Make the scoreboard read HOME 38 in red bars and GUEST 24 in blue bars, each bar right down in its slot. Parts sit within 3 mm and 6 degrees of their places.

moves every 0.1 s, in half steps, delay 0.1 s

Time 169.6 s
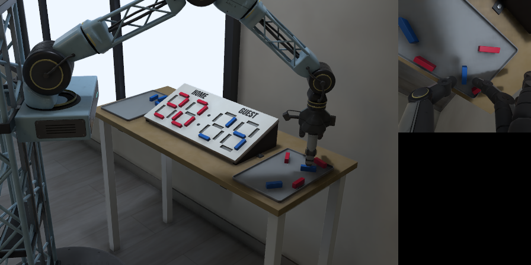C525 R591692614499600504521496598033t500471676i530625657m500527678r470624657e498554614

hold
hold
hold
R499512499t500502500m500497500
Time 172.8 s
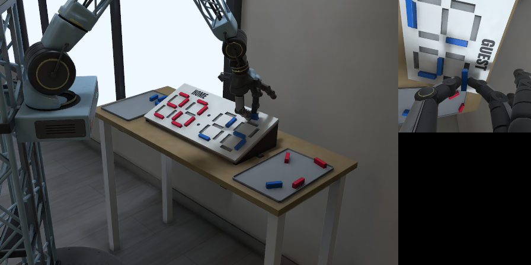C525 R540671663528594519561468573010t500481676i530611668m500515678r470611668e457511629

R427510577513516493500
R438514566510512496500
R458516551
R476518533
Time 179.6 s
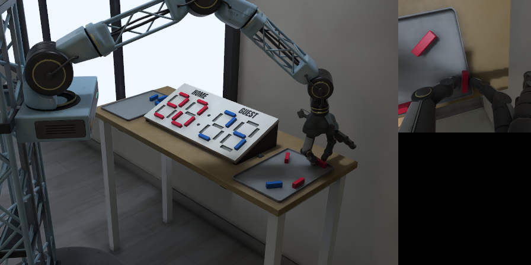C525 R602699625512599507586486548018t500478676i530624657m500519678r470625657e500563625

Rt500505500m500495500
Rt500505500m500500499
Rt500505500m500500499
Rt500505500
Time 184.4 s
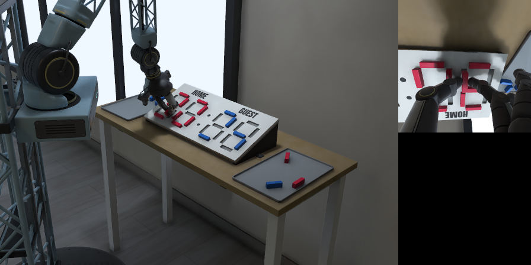C525 R466686703526590536429492570010t500483676i530611668m500517678r470611668e443512650

R500500500
hold
hold
hold
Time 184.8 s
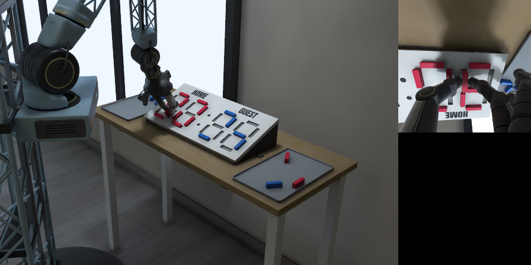C525 R466686703525590536429492570010t500483676i530611668m500517678r470611668e443512650

R503506500504498504500
R504510501509498506500
R507510501
R503508503
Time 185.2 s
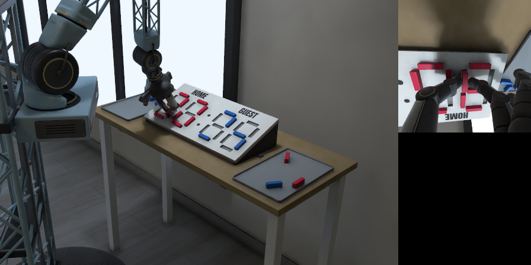C525 R467688704523589539429488569010t500483676i530611668m500517678r470611668e450514647

R499506501501500501500
R500506497499500504500
R503502500494500509500
R503500503489500511500
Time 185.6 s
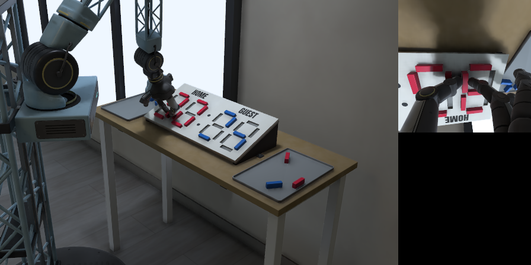C525 R467689704520590538429487569010t500484676i530611668m500517678r470611668e451515647

R503500503492500509500
R501500501496500504500
hold
hold
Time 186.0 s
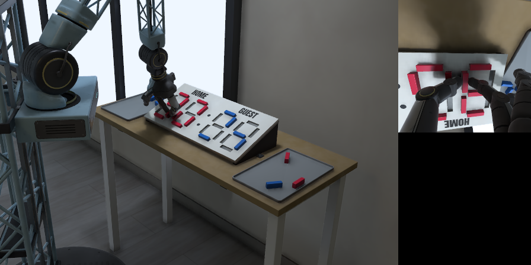C525 R467689704517593534430487570010t500484675i530611668m500517678r470611668e449514648

R500500500m500497499
Rt500501500m500499500
Rt500499500m500501500
R500498500
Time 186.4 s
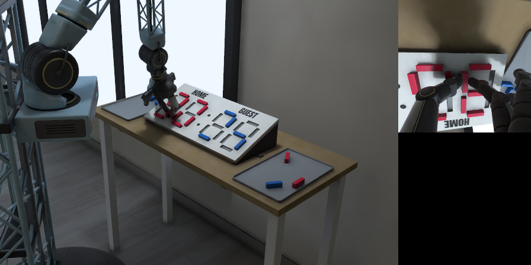C525 R467689704517593534430487570011t500484675i530611668m500518678r470611668e449514648

Rt500498500m500501500
R499498501t500498500
R494498503t500497500m500503500
R493494504t500492500i500505496m500506500r500505496
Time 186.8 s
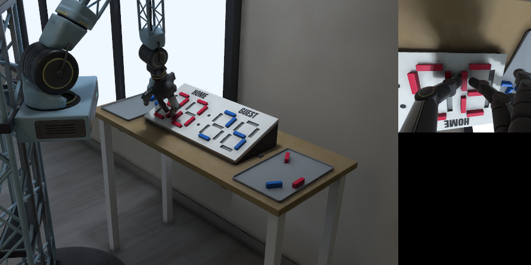C525 R467689705517593534430487570015t500482676i530611668m500520678r470611668e449514648

R492486500t500490500i500509493m500508500r500509493
R493476499t500491500i500511492r500511492
R487462504m500503500r500508494
R483452517499498501500i500506496r500506496
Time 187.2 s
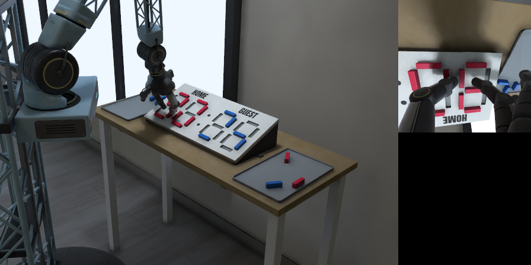C525 R465684705517592534430487570031t500472676i530622660m500527678r470621660e444510646

R482452538496498504500
R486462557493498504500r500502498
R487470571493498507500i500501499
R487476582492496509500r500502498
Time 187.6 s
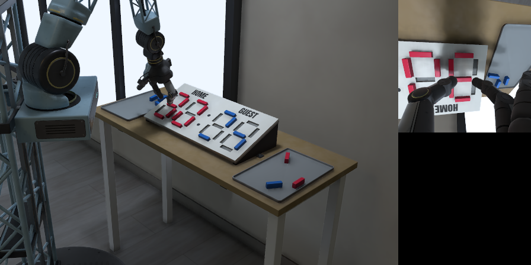C525 R462676715513594531429487569032t500471676i530623659m500527678r470622660e432506649

R491482586490496510500r500504496
R492492596487496510500
R493498602487496510500
R494504603489496511500
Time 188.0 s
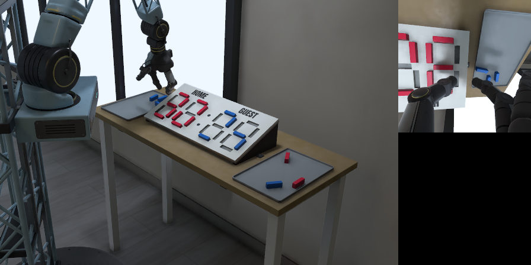C525 R460674732506597524428487568032t500471676i530623659m500527678r470622660e426508658

R495510605490496510500
R497516603490494510500
R494522603490494510500
R498532599489496511500e513574575
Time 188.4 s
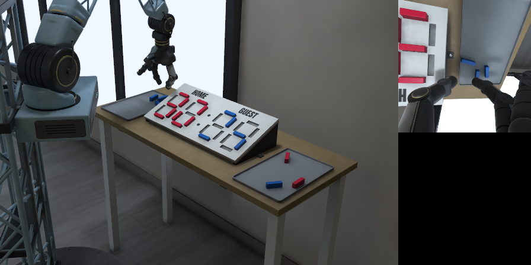C525 R459677755497599515426488567032t500471676i530623659m500527678r470622660e426521676

R497542595490496513500e516582575
R498552579493496510500
R498556557496496507500
R499550533
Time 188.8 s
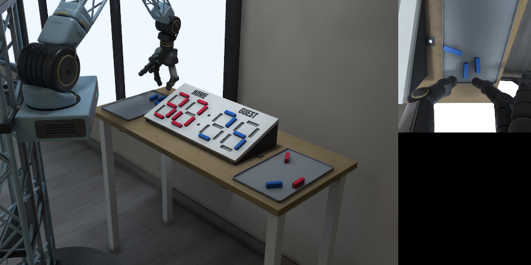C525 R458687772490599508426487565032t500471676i530623659m500527678r470622660e429538690

R499542516
R500526506
R500514500
hold
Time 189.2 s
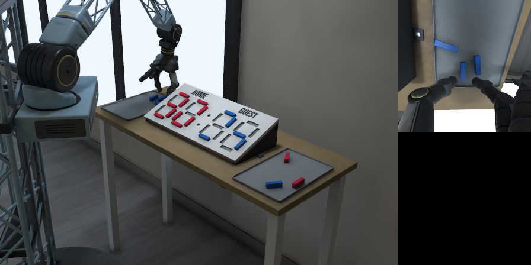C525 R458693774489599509425486565032t500471676i530623659m500527678r470622660e431543693

R500500497500500500500
R500498500
R500500500
hold
hold
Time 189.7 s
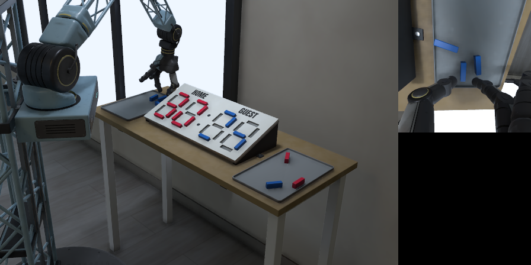C525 R458693774489599509425486565032t500471676i530623659m500527678r470622660e431543693

R500512500497500497500t500503500m500496500r500503497
R500524500493500493500t500505500m500494500
R499528501
R500522500t500505500m500494500
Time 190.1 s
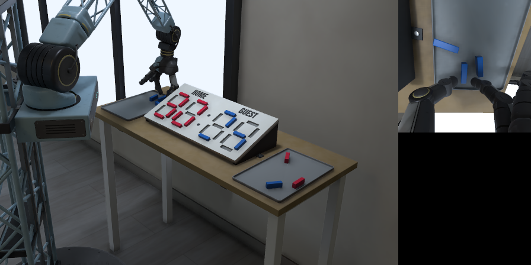C525 R457697774492600505425491566024t500475676i530623659m500522678r470621660e428546696

R501510499500500497500t500505500m500494500
Rm500494499
R497500500t500504500m500494499
Rt500504500m500494500
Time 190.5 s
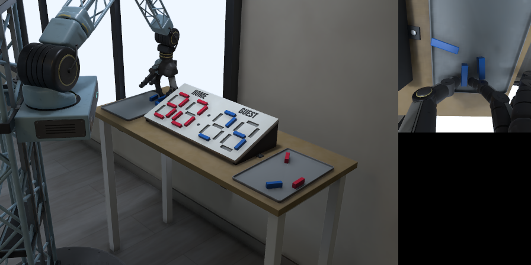C525 R458699774493600505425492566013t500479676i530623659m500516678r470621660e428547697

Rt500504500
R500498500t500501500m500498499
R501488499t500502499i500499501m500496498r500501499
R503474497t500504499i500497503m500494498r500499501
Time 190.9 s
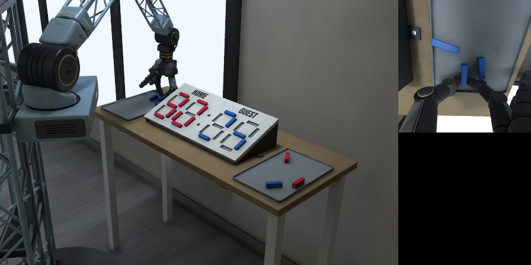C525 R458698774493600505425492566011t500480676i530623659m500514678r470621661e428546697

R504452493500502500500i500496503m500494498r500498502
R507434484500506500500i500496503r500498501e483454475
R514420466500516497500i500497503r500498501
R524416450501526496500i500495504r500499501
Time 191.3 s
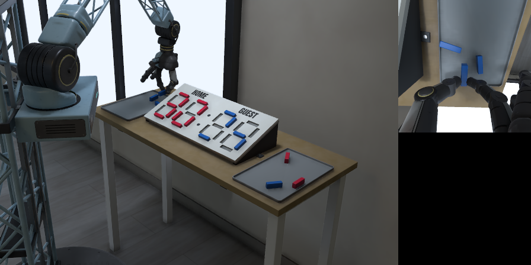C525 R459686771494600506428492569010t500481676i530618663m500514678r470617663e425537692

R530428435503536494500i500495504r500495504
R536444426503540494500
R536460423503540494500i500499501r500499501
R539468420503538494500r500500499
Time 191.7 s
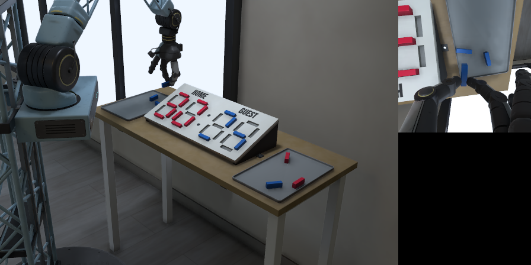C525 R466674757501600509449492586010t500481676i530614666m500514678r470614666e421524681

R540478416504538493500e478460465
R540484416504540493500i500502498r500501499
R540488416506540494500r500497502
R543492416507540496500
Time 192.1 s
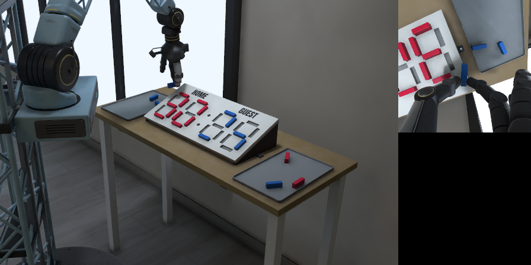C525 R474670742507599512471491595010t500481676i530614666m500514678r470615665e418517675

R543496413507538496500
R540500413507538496500
R542502415508538494500
R543504413510538496500e510484470
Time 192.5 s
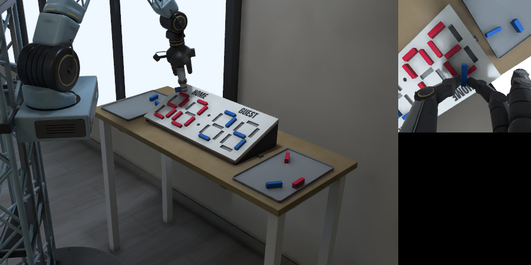C525 R484670722515598515501485599010t500481676i530611668m500514678r470611668e420510665

R542506415510538496500
R542508415510540496500
R543510416511538497500
R542512418511536497500
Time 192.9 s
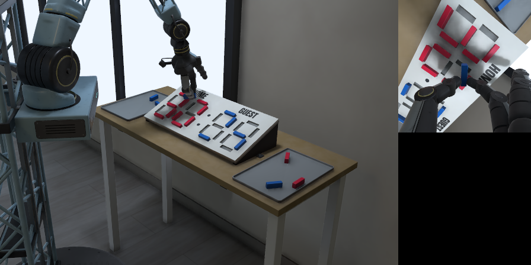C525 R491671707521596517524478594010t500481676i530611668m500514678r470611668e422508660

R538510428511532497500
R529510439510526498500
R528510446510524498500
R526510450508522500500
